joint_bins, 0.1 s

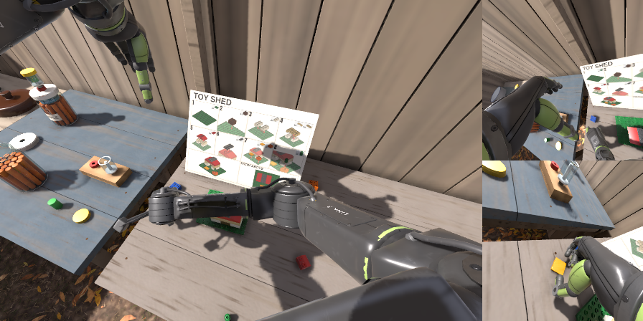R joints 49 -2 -84 76 14 -71 72, 463 132 14, -1 1 -100, 98 22 0, 27, tips 16 18 107, 16 76 107, 7 44 74, -10 41 66, -21 39 59. L joints 104 24 -74 94 -111 97 -114, 528 57 431, 0 0 -100, -100 0 0, 96, tips 15 12 123, 21 -106 124, 4 -106 125, -13 -107 122, -28 -104 102. Torso joints 429. Base. Camera 98 -19 653, 62 -17 -77, -26 -96 0

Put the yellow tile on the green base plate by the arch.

128 127 125 125 128 130 130 72 128 128 128 128 128 128 128 128 128 128 128 128 128 128 128 128 128 128 128 128 128 128 255 128 128 128 128 128 128 128 128 128 128 128 128 128 128 128 128 128 128 128
